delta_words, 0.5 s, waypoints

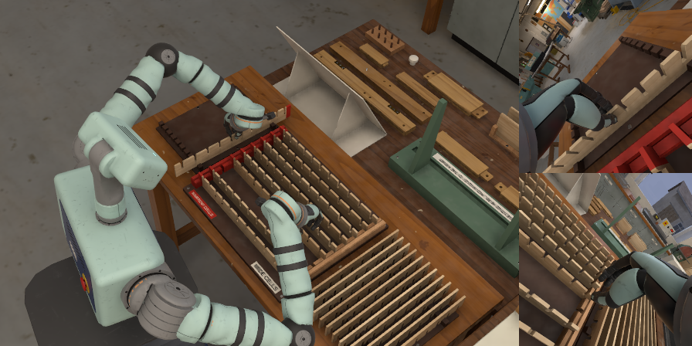R 114 1433 953, 0 100 0, 80 0 60, 19, tips 13 24 105, 18 55 105, 3 56 105. L -81 1539 1370, 0 100 0, 60 0 -80, 2, tips 13 -31 104, 18 -45 106, 3 -46 105. Base. Camera 1585, 0 78 62, 100 0 0

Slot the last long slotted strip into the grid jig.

R right 0 close 1t499500500 L up 67 tipaway 0 close 2t501488496i499509497m500503499 B500500500
